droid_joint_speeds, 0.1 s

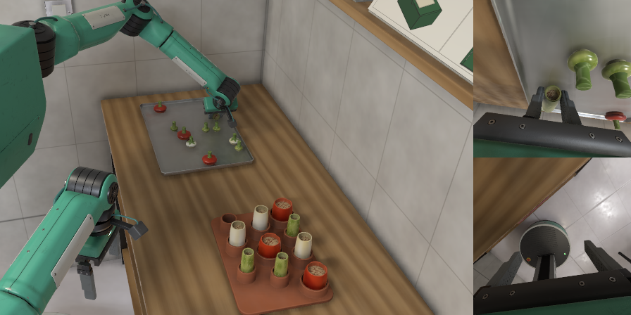R joints 71 45 -80 134 -102 97 -93, 396 -150 1040, 0 0 -100, 0 -100 0, 110. L joints 78 75 -118 74 -118 72 -48, 414 789 872, -29 55 -78, -89 -46 0, 28. Torso joints 742. Base. Camera 767 -844 1854, -13 81 -57, 98 19 5

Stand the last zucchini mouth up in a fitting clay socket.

[0.00, 0.00, 0.00, 0.00, 0.00, 0.00, 0.00, 0.00, 0.04, 0.03, 0.02, 0.04, -0.02, 0.05, -0.02, 0.80, 0.000, 0.000, 0.000, 0.00]
